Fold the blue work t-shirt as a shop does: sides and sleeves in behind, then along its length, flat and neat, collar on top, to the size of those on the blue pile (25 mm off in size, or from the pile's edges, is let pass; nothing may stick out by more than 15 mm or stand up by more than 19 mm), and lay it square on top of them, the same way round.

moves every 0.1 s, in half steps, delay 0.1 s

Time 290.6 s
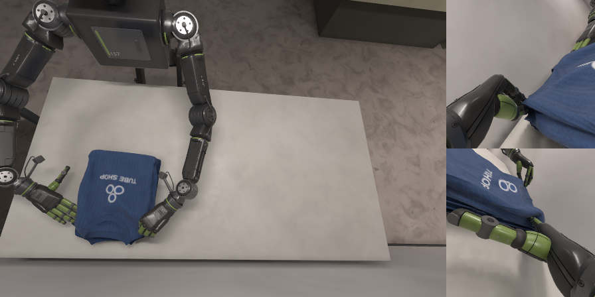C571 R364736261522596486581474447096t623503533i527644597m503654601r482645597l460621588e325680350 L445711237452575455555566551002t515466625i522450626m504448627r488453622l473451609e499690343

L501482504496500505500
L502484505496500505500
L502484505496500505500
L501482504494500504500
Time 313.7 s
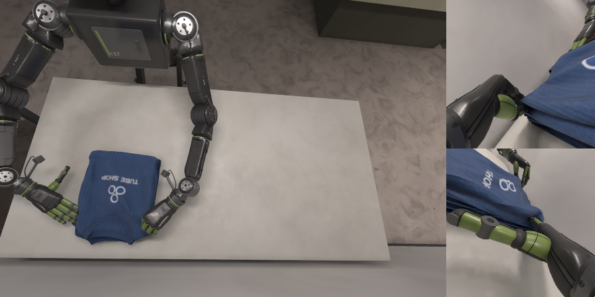C571 R364736261522596485581474447096t622502532i527644597m503654601r482645597l460621588e325680350 L446715239451574454554567551001t515466625i521449626m504450627r487451622l471449610e500693345

Lt500532500i500459501m500456501r499460501l499461499
Lt500534500i500462499m501467499r501466497l503466496
Lr502481497l503480495
Li500492497m500494497r501491498l503492497
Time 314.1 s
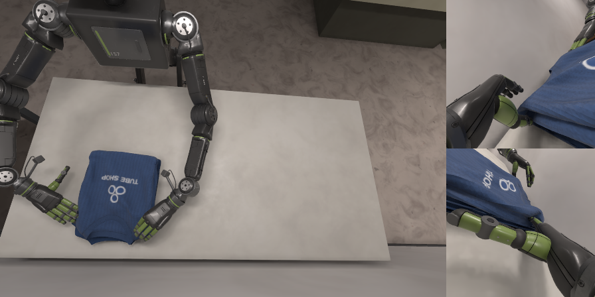C571 R364736261522596485581474447096t622502532i527644597m503654601r482645597l460621588e325680350 L446715239451574454554567551074t515498625i521410627m504410627r487408622l471409608e500693345

Li500496498m500496499
Lt500501499l501499500
R501496503 L501496504
L502494505l500499500
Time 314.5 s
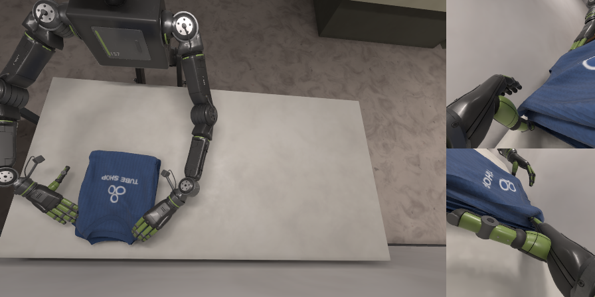C571 R364735261522596486581474447096t622502532i527644597m503654601r482645597l460621588e325680350 L446714239451574454554567551080t515501624i521406625m504406626r487405622l472405607e500693345

R501494503 L503494503
R501494503 L503494503
R501494503 L503494503
R499494502 L505494504
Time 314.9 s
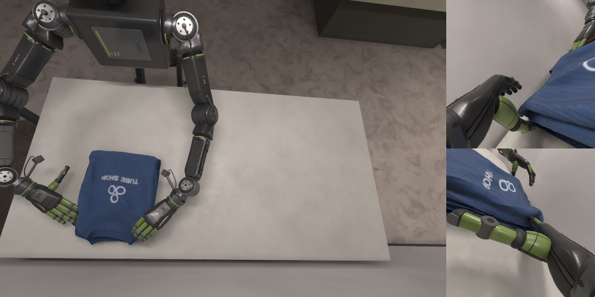C571 R364735261522597486581474447096t622502532i527644597m504654602r482645597l460621588e325680350 L447714239451574454554567551080t515501624i521406625m504406626r487405621l472405607e500693345

R499494502 L504492506
R499492502 L504492506
R495492502 L507494505
R489494502 L509494503500498500500
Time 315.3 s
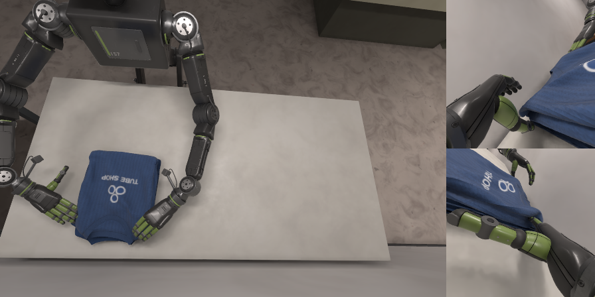C571 R363734261522597486581474447096t622502532i527644597m504654602r482645597l460621588e325679350 L448713240451574454555567551080t515501624i521406625m504406626r487405621l472405607e502693346

R482494504e497490497 L513492505503498499500
R477492505502502501500 L515492505e517490500
R473492505501502503500 L516492508501500498500e516492502
R472492507 L516492510501498498500
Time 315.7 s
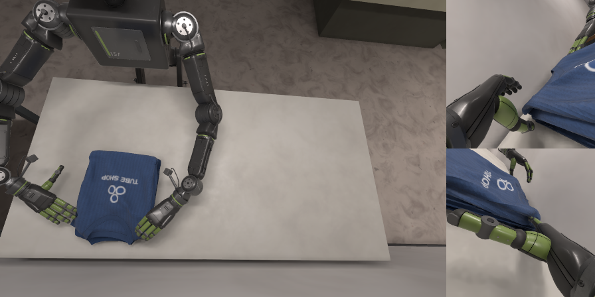C571 R358733261521597486581475447096t622502532i527644597m504654602r482645597l460621588e323677351 L451712240453576455555565552080t515501624i521406625m504406626r487405621l472405607e505692347

R475490506499504502500 L513490511503498497500
R483488507502506501500 L511488512503496497500
R490480511502510501500 L508482513506492496500
R494472517501516503500 L507482517509488493500
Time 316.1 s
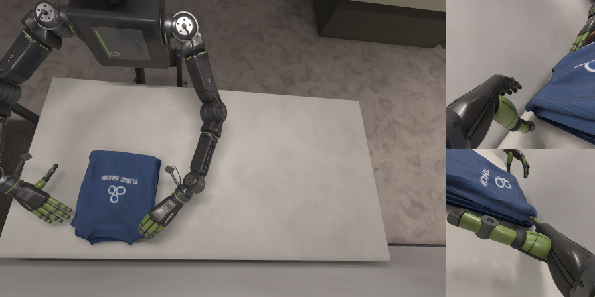C571 R353731262519597486578476443096t622502532i527644597m504654602r482645597l460621588e319676354 L453710242457578456554562556080t515501624i521406625m504406626r487405621l472405607e511691348

R498462525501518503500 L504474518507488492500
R501456528502516501500 L503472522509488493500
R503452527502516501500 L505470523508488494500
R505452527501518503500 L505470523508488494500
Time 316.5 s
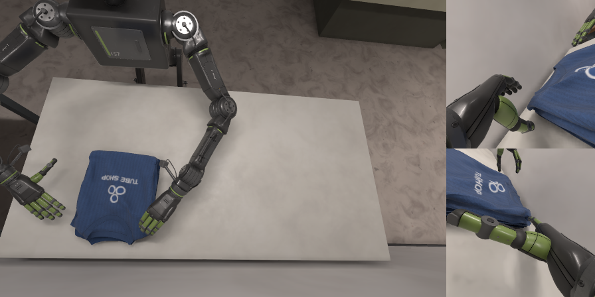C571 R353722268516598485570478432096t622502532i527644597m504654602r482645597l460621588e310670361 L454705247466583457552555565080t515501624i521406625m504406626r487405621l472405607e520684349

R508452526501518503500 L504474525511486493500e523472502
R510454525500518500500 L506474525511486493500
R516458521500520500500 L503476527513486494500
R521460518500522500500 L501478528513484494500
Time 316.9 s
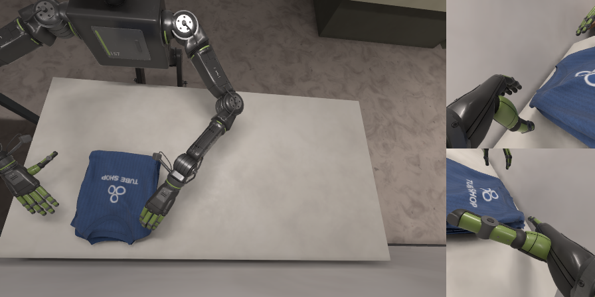C571 R355713272512598483560479423096t622502532i527644597m504654602r482645597l460621587e304663366 L455700252475588461548547574080t515501624i521406625m504406626r487405621l472405607e524679350

R526460516501520498500 L498476529512484496500
R531462513501520498500 L498476531512486496500
R534462512502520501500 L497478533512486496500
R537462509500520500500e507484486 L496480535512486496500
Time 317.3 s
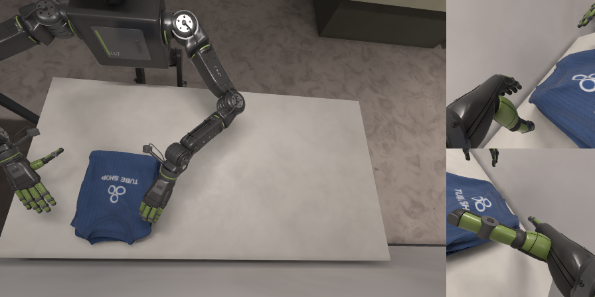C571 R361705275510598482547479414096t622502532i527644597m504654602r482645597l460621587e303659367 L455696259482592466540538583080t515501624i521406625m504406626r487405621l472405607e525678350

R540464508500518500500e511486481 L494482536510488495500
R540466506501518498500e511490481 L492482535511488493500
R541466504501518498500 L492482535510488495500
R540468506500516500500 L491482533510490495500
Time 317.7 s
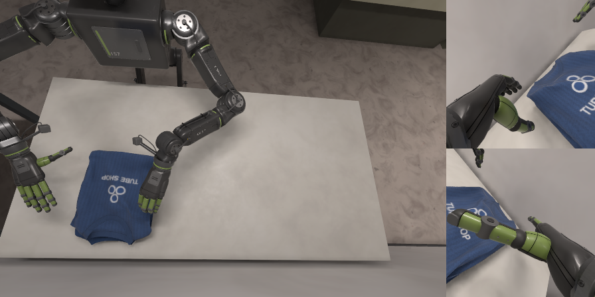C571 R369698276508598481534479408096t622502532i527644597m504654602r482645597l460621587e306657363 L454693266489595472533530590080t515501624i521406625m504406626r487405621l472405607e525676349

R540470506500514500500 L491484531510490495500
R539474503500512500500 L491486531510490497500
R535476502500512500500 L494486530507492498500
R533478503500510500500 L495488526505494498500
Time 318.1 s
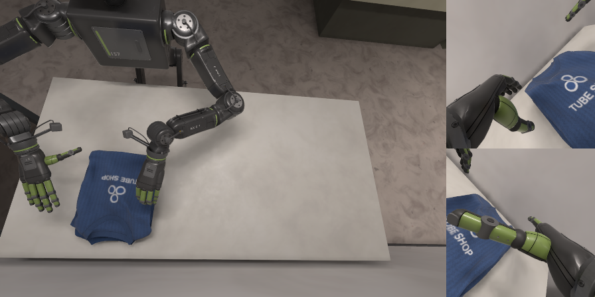C571 R378692276506598480525479405096t622502532i527644597m504654602r482645597l460621587e310656357 L452690273493597478527523594080t515501624i521406625m504406626r487405621l472405607e523674347

R520486503500506500500 L498492516503496497500
hold
R501496503
L499498502
hold
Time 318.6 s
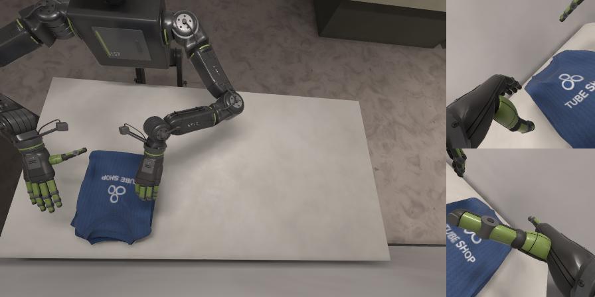C571 R380690276505598480522479405096t622502532i527644597m504654602r482645597l460621587e312655355 L452689275495598479525521594080t515501624i521406625m504406626r487405621l472405607e523674346

hold
L499498502
L497498501
hold
hold
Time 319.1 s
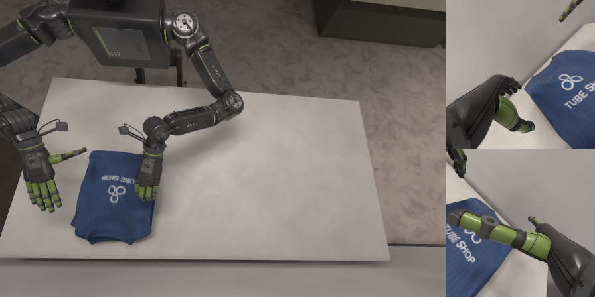C571 R380690276505598480522479405096t622502532i527644597m504654602r482645597l460621587e312655355 L451689275495598479525521594080t515501624i521406625m504406626r487405621l472405607e522674346

hold
Rt500499503i499499502l500502498
Rt492490528i498491509m500494505r501498502
Rt471481555i496480518m500484513r502490510l501500501
Rt444479567i496473520m500471518r503480516l505493508
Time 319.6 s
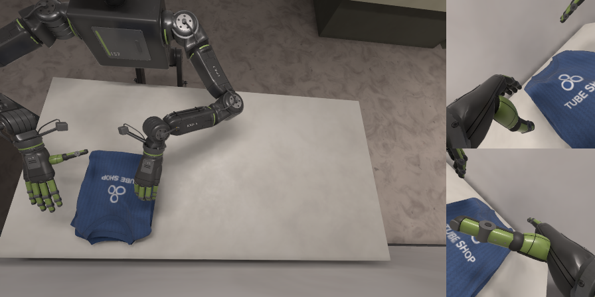C571 R380690276505598480522479405096t613493563i525634607m504646609r483641601l461622586e312655355 L451689275495598479525521594080t515501624i521406625m504406626r487405621l472405607e522674346

Rt418492558i496475516m500464516r504475517l509486513
Rt422503535m500476509r503473514l509486512
Rt449506514i499491505m500485504
Rt482504503i500495502m500492501l503495504
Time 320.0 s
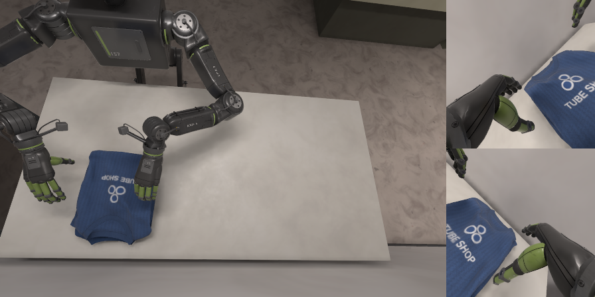C571 R380691276505598480522479405096t522486623i521610623m504612625r487610621l470607601e312655355 L451689275495598479525521594080t515501624i521406625m504406626r487405621l472405607e522674346

Rt494502500
Rm500498500 Lt512509500i500498501m500487499r500492499l500493496
Rt497500500i500502499l501500500 Lt512515498i501487497r499487497l499495498
Lt512520494i502487497m500487498r498487497l497496498
